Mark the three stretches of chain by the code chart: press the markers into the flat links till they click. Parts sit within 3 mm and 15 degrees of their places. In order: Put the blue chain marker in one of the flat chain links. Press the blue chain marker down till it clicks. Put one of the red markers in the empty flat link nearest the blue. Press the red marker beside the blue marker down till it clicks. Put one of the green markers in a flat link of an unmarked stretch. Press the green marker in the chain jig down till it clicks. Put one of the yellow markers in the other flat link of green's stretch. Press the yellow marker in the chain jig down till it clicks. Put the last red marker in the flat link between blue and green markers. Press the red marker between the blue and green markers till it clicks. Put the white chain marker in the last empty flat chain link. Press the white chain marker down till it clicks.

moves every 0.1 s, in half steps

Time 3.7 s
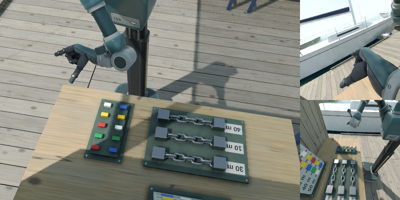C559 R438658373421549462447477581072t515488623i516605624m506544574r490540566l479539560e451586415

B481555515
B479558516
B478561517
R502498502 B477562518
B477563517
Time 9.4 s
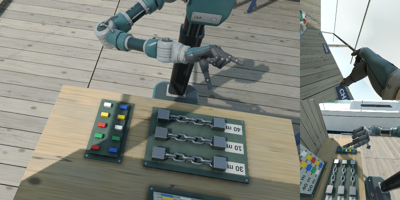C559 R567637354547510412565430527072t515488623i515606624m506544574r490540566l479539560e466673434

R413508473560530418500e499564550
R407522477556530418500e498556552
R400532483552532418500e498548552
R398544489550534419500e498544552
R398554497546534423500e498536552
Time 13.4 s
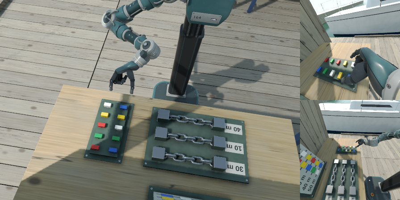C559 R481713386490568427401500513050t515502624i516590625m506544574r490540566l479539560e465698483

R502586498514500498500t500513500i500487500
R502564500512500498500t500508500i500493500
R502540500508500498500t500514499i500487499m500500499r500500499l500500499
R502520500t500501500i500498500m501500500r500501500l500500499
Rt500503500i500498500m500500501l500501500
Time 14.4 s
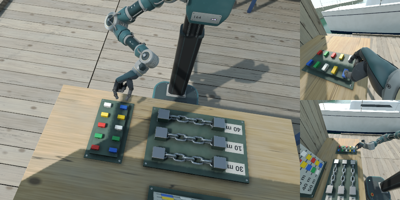C559 R481726386491573433401500513022t515521624i516573625m506543574r490540565l478539559e468701484

hold
R504500500i500502500
R510510494
R514520488500502500500
R512522488
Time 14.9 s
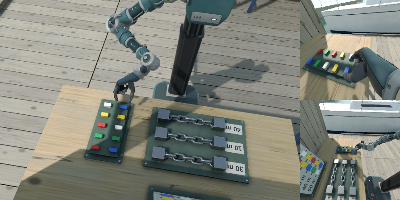C559 R483729384490573433401500514028t515516624i515576625m506543574r490540566l478539559e470703483

R508522494
R506512500
R504504502e496496498
hold
hold
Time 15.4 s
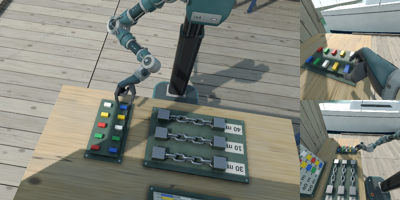C559 R483732383490573433401500514028t515516624i515576625m506543574r490540566l478539559e471705482

hold
R500510494
R498520488
R500524490
R502522494t500503500i500498500
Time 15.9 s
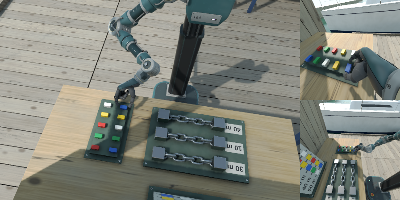C559 R483736381490573433401500514028t515517624i515576625m506543574r490540566l478539559e473706481

R502520500t500509500i500492500
R502516502t500502500i500498500
Rt501507499i501493499m500500499r500500499l501500499
R502502502t500502500i500497500m499500500r499500500l501500500
Ri500496500m500500501r500500501
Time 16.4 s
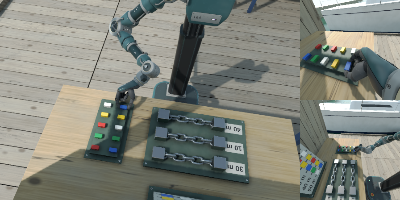C559 R483739381490573433401500514019t515523624i516570625m506543574r490540566l479539559e474707482

Ri500498500m500500501r500500501
Rt501508499i501491498m500500498r500501498l500500498
Rt501515497i502485496m500500497r500500497
Rt501516496i502484496m500500497r500500497l501500497
Rt501518495i502483495m500500497r500500497
Rm500500497r500500497l501501498
Rm500500497r500500497l500500498
R502496500m500500497r500500497l500500498
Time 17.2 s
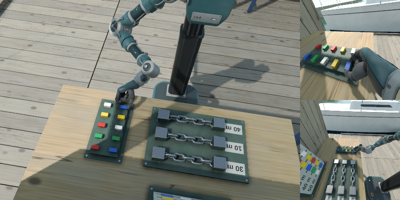C559 R483739381490573433401500514016t515525624i516568625m506543569r490540561l479540555e474707482

R502480500
R504460500m500500497r500501497l500501498e488488492
R512446494494494502500e484484492
R524440485488488502500m500500497l500501498e486486494
R547444465484474502500
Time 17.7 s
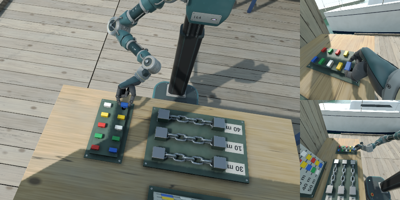C559 R485729379493570429401500510016t515525624i516568625m506543565r490541558l479541552e472705480

R570454446484460500500m500501498r500501499l500501499
R584470432488452500500
R590482425490448500500e499498462
R594490423492446498500r499501499e499496454
R594494423494446498500e501494450
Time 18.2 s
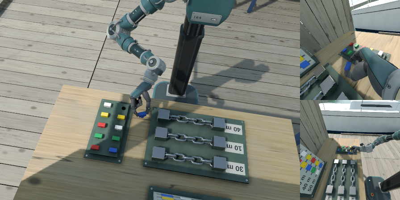C559 R508721361525563426405500468016t515525624i516568625m506544563r490542557l478542551e472705471

R594498423496446498500e506494444
R594500421498446498500e508490436
R594500421498444498500e508486428
R594500419498444498500e510480420
R594502419500446500500e517470408
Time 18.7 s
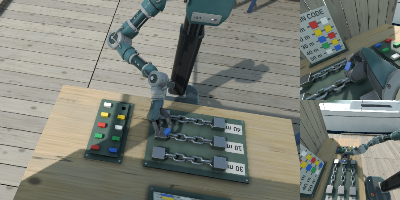C559 R535721340559560446433500426016t515525624i516568625m506544563r490542556l478542551e475702452

R598504419502448504500e523458395
R600508419506448510500
R596510421506448512500
R584514430506454514500
R566518444506464514500
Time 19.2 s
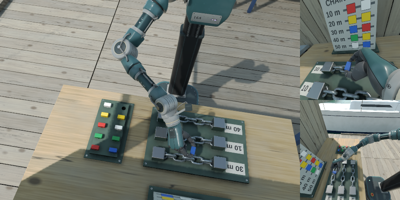C559 R560724321571567480473500404016t515525624i516568625m506544563r490542556l478542551e485688423

R543518463504476514500
R525516481502486512500
R510510494500494508500
hold
hold
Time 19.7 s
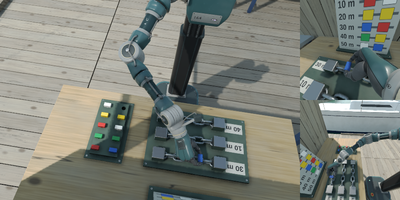C559 R566728315567574490486500401016t515525624i516568625m506544563r490542556l478542551e492683414

hold
hold
R502506504
R500512506
R498516506
R498518506
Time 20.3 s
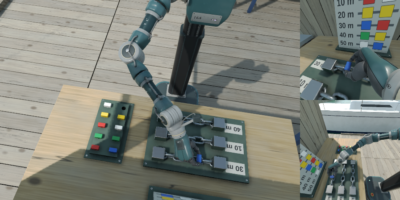C559 R565731316567574490485500401016t515525624i516568625m506544563r490542556l478542551e492684415

R500518504
R502516504
R504512502
R504510502
hold
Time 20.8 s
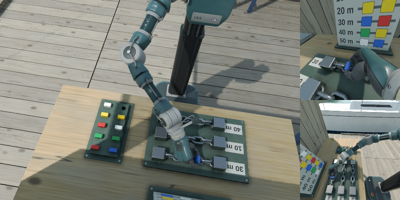C559 R565735316567573490486500401016t515525624i516568625m506544563r490542556l478542551e494686415

hold
hold
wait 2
R500500504
hold
hold
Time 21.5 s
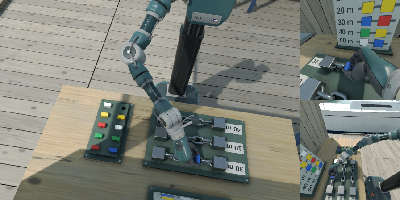C559 R565735316567573490486500401016t516525624i516568625m506544563r490542556l478542551e493686415

Rt501513497i501487497
R500502502t500504499i500496499
Rt500499500i500501500
R502502504t499499500i500501500
R502500504t499499500i500502500
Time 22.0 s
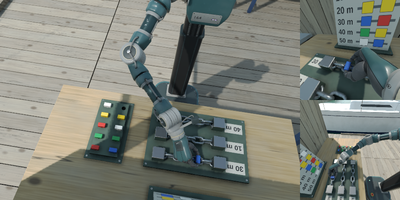C559 R565735316567574490485500401019t516523624i516570625m506544563r490542556l478542551e493686415

R504494502t499498500i500502500
R504482504t499495500i500505500m500500502r500499501l500499501e494486494
R506470510i500505500m500499506r500497503l500499504e488484498
R505472520t500496500m500498507r500499506l500499503
R507482530t500498500m500499507r500499505l501499505
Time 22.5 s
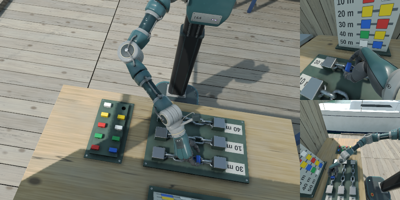C559 R565731318567574490485500401026t515518624i516576625m506543568r490540559l478540554e491684416

R507494530m500500505l501499504
R507502526m500501504r500500502l501499504
R507512518r500500502
R504520508r500500502
R502524502i499501500r500500502
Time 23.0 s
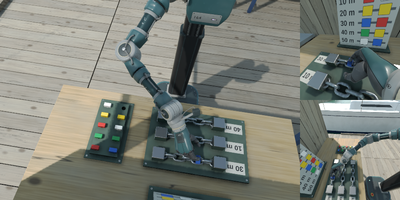C559 R566731323567573489485499401027t515517624i516576625m506544574r490540564l479539559e488686419

R502532504r500500502
R504540504
R504546504i497502501
Ri497504501
R506544508510498504500i496506502
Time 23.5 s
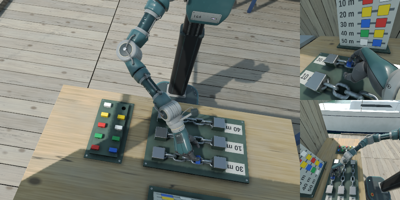C559 R566732323568572486485495401026t515517624i518573624m506544574r490540566l479539559e489688420

Ri495506502
Ri494507502
hold
Ri494509501
R506542506i494509500
R506524506i493510500
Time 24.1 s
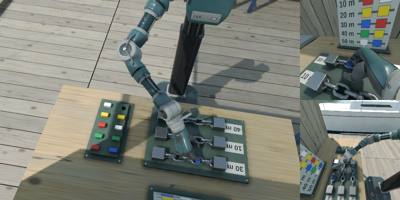C559 R566732323568572486486495401026t515517624i517573626m506544574r490540566l479539559e489688420

R504504506512500502500i493510500
R492482508508504496500i493509500
R474462511504512490500i495508500
R445452524498524484500i499500499e451504547
R417460540496534484500i502494499e442520572
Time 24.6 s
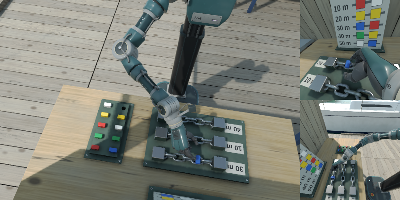C559 R560725325571568482476499403031t515517624i512584626m506544574r490540566l479539559e483688425

R397476545494542484500
R391486545494546486500i502496500
R389492545496550490500
R389496545498550496500e475526583
R389498543498550498500i500499500e478516573
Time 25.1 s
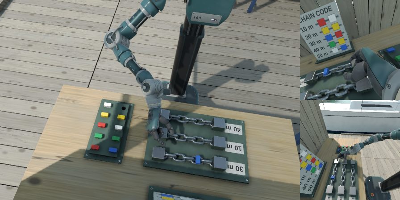C559 R530721335563560450438500421028t515517624i515577625m506544574r490540566l479539559e472697450

R387498543498550500500e484512566
R389500543500550500500e488508560
R391502543502552502500e489504550
R391504541504552502500e491502540
R391504541506550502500e491498530
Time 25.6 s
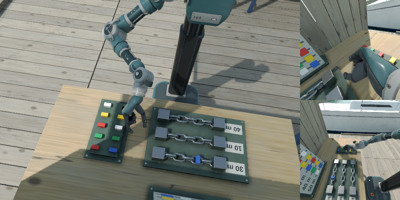C559 R498720345534560428409500458028t515517624i515577625m506544574r490540566l479539559e468699464

R395504537516546502500e490490512
R399506533528544505500e490486492
R401508531534544505500e493484478
R407512531534544503500e497488472
R421526526532538503500
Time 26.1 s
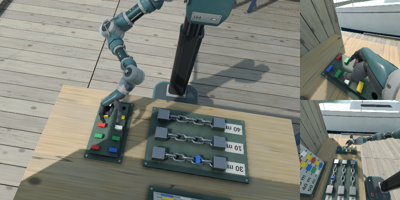C559 R469723354502576436400501498028t515517624i515577625m506544574r490540566l479539559e466695463

R441540520526528501500
R466542513518518501500
R482532507512512500500
R494518504
hold
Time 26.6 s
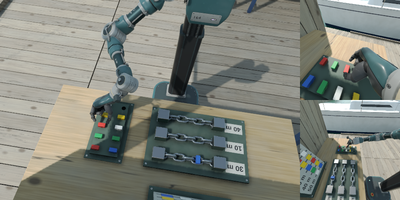C559 R459732357492585448401500515028t515517624i515577625m506544574r490540566l479539559e468697459

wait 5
R504498500
hold
R502498500
hold
hold
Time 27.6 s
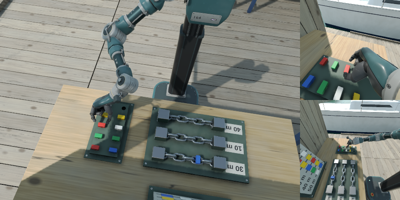C559 R459732357492585448401500514028t515517624i515577625m506544574r490540566l479539559e468697459

R502510498
R502522496
R502524498
R500520500t500502500i500497500
R500516502t500508500i500492500
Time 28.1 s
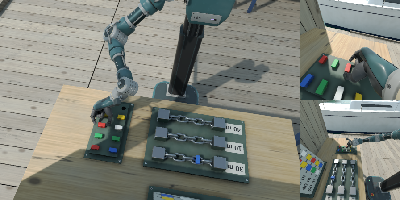C559 R459737356492585448401500514027t515517624i515576625m506544574r490540566l479539559e470699459

R502514502t500502500i500498500
Rt500507499i501493499m500500499r500501499l500500499
Rt500502500i500496500m500500501r500501500l500500501
Rt500503500
Rt500501500i500498500m500500501l500500501
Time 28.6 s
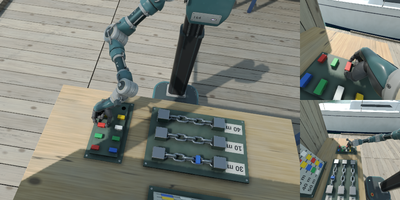C559 R459739356492585448401500514019t515523624i515570626m506543575r490541566l478539560e470700459

Rt500509499i501491498m500500497r500500498l501500498
R502500502t501516496i502485495r500500497
Rt501517496i502484496m500500497l501500497
Rt501518495i502483495m500500497r500500497l501500497
Rm500500497r500500497
Rm500500497l500500498
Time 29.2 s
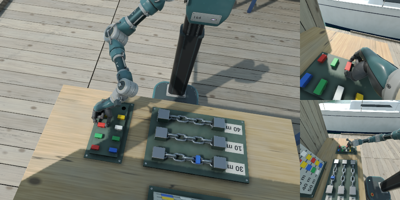C559 R459739356492585448401500514016t515525624i515568625m506544570r490540562l479539556e470700459

R502494502m500500497r500500497l500500498
R502478502e492488496
R504458500i503482495m500500497r500501497l500501498e488484496
R514442496488494502500e484484508
R530436491476484503500m500500497r500501498l500501498
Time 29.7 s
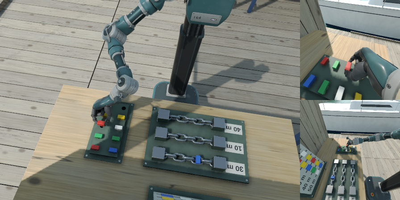C559 R460731355493584445401500513016t515525624i515568625m507544565r490541558l479540553e468697459

R553446484470472501500
R571460474466462499500
R581476468466456497500m500501499r499501499l500501499
R585486465468452497500e495500524
R593492459478448495500e496496506
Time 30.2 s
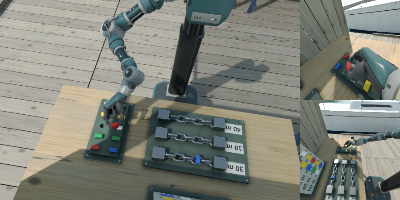C559 R479721348517564425402500478016t515525624i516568625m506544563r490542556l478541551e466697466

R601496455488446496500e498494484
R606498451494444498500e501492468
R608498449496442500500e501486454
R610500447498440500500e502478442
R608500447500440500500e504470428
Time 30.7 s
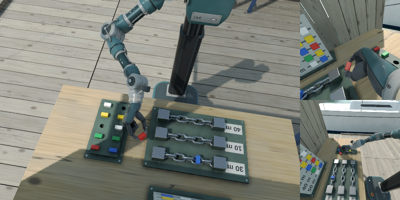C559 R508721335554559441426500432016t515525624i516568625m506545563r490542556l478542551e467694456

R604500449506446508500e507458414
R600500451509450520500
R597502453513452528500
R595504457515454532500
R585510463513458530500
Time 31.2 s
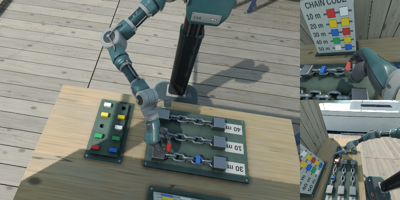C559 R535723323562574475465498406016t515525624i516568625m506545563r490542556l478542551e473683431

R571518468511464528500
R549520479507476522500
R530514491504484516500
R512508500
R504500502500498504500t503518495r500501499
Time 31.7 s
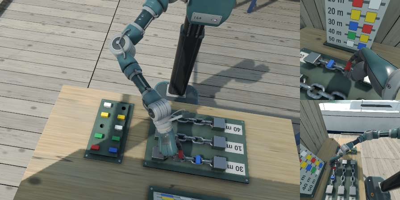C559 R546727319552585492486500401016t515525624i516568625m506545563r490542556l478542551e482678419

hold
hold
hold
R502506502
R502514502
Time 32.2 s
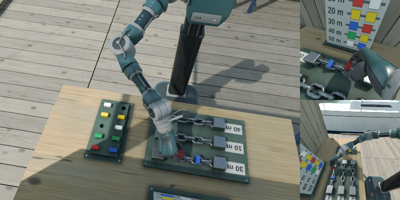C559 R546728319551586492486500401016t516525624i516568625m506545563r490543556l478542551e483678419

R502518502500502500500
R502520502
R502518502
R502516502
R502512502t501517495
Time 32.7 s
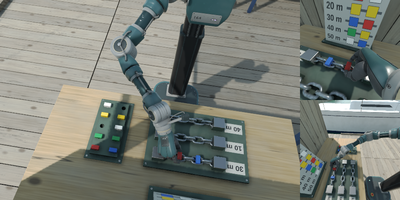C559 R546733319551586492485500401016t516525624i516568625m506545563r490543556l478542551e484681419

R502510502
hold
hold
hold
hold
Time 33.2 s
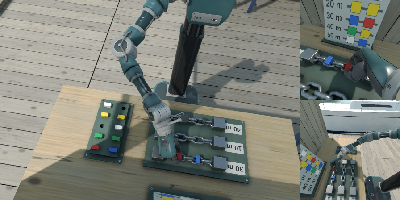C559 R546734319551586492485500401017t516525624i516568625m506545563r490543556l478542551e484681419

R502500502t500514497i501487497
R502502502t500505499i500496499
Rt500499500i500501500
Rt500499500
R502500502t500498500i501502500
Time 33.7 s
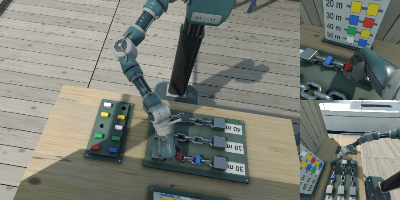C559 R546735319551586492485500401019t517523624i516569625m506545563r490543556l478542551e484682419

R502494504t499498500i500502500
R504482506t499495500i500505500m500500502r500499501l500499501e492488500
R504472510i499505500m500499506r500499502
R505474520r500498506l501498505
R507482528t499498500i499502500m500500506r500499504l501499504
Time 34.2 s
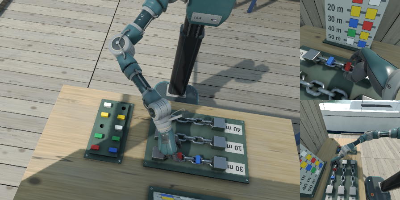C559 R546730322551586492485500401027t516518624i515575625m506544568r490541560l478540554e482679420

R507494532m500500506l501498504
R505502528i500501500r500498503l501500504
R505512518r500498503
R504520508m500500501r500499503
R504524502r500500502l500500502
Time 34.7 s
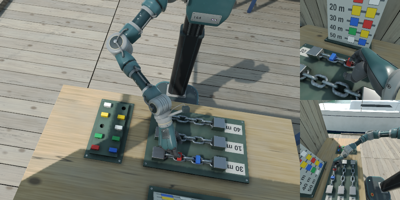C559 R547731326551585491484499401028t515517624i516576625m506544574r490539564l479539559e479681423

R504534504
R504542504i499502501r500501501
R504546506r500501501
R506546506i498504502
R506546508i497506502
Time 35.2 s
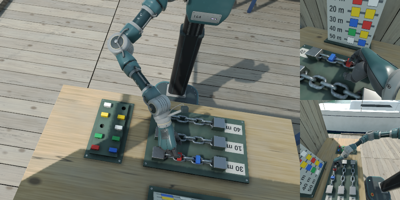C559 R546732325552585488484495401026t515517624i517572624m506544574r490540566l479539560e480682424

hold
Ri496508502
Ri496509501
Ri496510501
R506542508i496510501
R506524506i495511501
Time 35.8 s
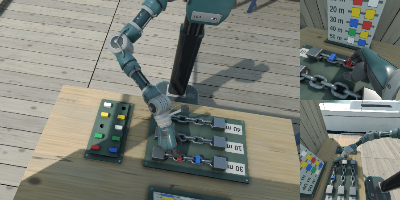C559 R546732326552585488484495401027t515517624i516574625m506544574r490540566l479539560e480683424

R504502506512500500500e494484496
R494480506508504492500i496510501
R480464507502510484500
R456456515495520474500i501498500
R435462524489532468500i502493499
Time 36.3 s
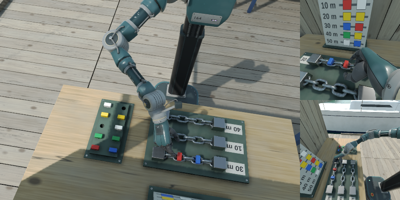C559 R540724327561577482473499404031t515517624i513582626m507544574r490540566l479539560e474681428

R419478530487540468500
R411488529487544470500
R405494527489548476500
R403496529490552484500i501499500
R399496531494554492500e496534568
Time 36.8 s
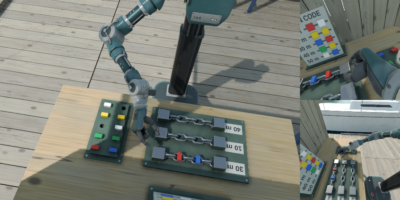C559 R515721333561559447434500424029t515516624i515577625m507544574r490540566l479539560e467692451

R393498531498556498500e496524554
R393500529500558500500e501520542
R395502529500558500500e507520532
R395502529502558502500e509518520
R395506527506558502500e510514506
